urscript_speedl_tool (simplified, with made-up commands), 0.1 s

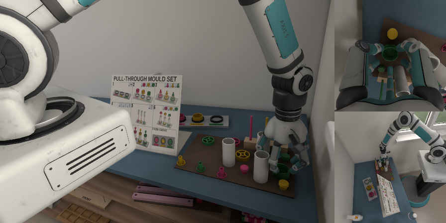R 278 441 500, 0 100 0, -42 0 91, 58, tips 0 -37 146, 35 -11 147, 22 30 147, -22 30 147, -35 -11 146. Base. Camera 495, -6 42 90, 99 13 0

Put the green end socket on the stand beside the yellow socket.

speedl(in_tool([-0.002, 0.001, 0.052, 0.00, 0.00, 0.00]), a=5)
rq_move(161)
set_thumb([0.000, 0.000, 0.000])
set_index([0.000, 0.000, 0.000])
set_middle([0.000, 0.000, 0.000])
set_ring([0.000, 0.000, 0.000])
set_little([0.000, 0.000, 0.000])
set_base([0.000, 0.000, 0.00])
